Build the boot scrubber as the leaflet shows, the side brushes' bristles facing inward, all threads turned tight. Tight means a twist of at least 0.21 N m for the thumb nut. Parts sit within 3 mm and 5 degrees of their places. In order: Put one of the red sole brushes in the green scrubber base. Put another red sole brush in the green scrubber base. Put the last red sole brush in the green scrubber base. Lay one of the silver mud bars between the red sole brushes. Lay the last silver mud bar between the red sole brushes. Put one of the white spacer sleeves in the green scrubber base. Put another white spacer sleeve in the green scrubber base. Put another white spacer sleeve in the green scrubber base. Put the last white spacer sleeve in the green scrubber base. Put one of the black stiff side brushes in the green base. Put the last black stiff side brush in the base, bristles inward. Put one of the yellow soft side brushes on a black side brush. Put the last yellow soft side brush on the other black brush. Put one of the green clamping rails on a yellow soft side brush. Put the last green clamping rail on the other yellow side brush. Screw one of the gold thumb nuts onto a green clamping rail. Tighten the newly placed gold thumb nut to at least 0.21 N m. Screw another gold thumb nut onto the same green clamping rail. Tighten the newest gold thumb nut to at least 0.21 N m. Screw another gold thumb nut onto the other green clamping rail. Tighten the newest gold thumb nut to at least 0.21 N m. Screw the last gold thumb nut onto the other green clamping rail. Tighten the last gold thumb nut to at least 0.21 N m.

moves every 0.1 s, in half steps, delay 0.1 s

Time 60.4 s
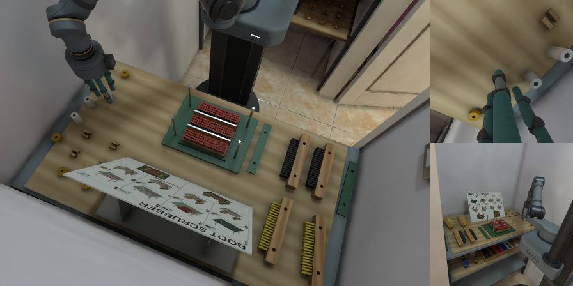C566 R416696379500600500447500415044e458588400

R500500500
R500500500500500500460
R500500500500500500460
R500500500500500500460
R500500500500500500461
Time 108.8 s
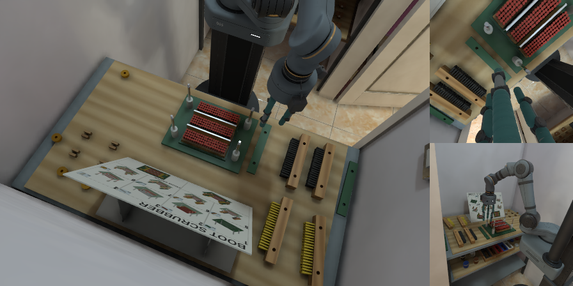C566 R553672340498600500407498537062e550571392

R564574448499500497535
R560572451499500497500
R554566456
R539548468498500496500
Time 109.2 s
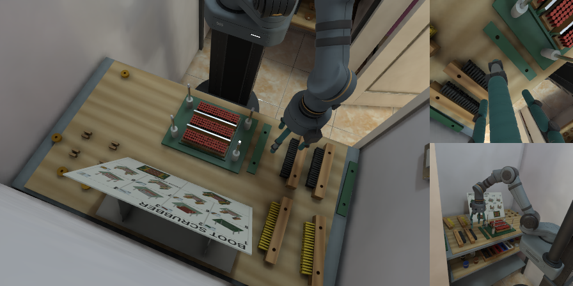C566 R564686331499600501407498538094e557582378

R525528480
R511514490
hold
hold
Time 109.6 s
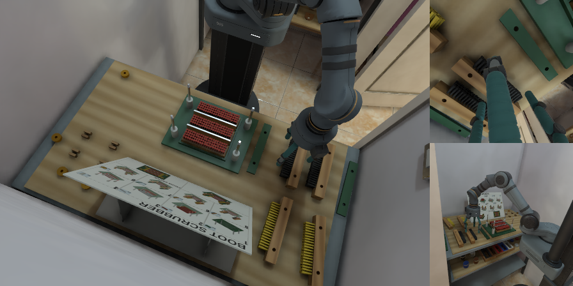C566 R569691327500600500407500538097e558586375

hold
R504510500
R508520503
R508532503
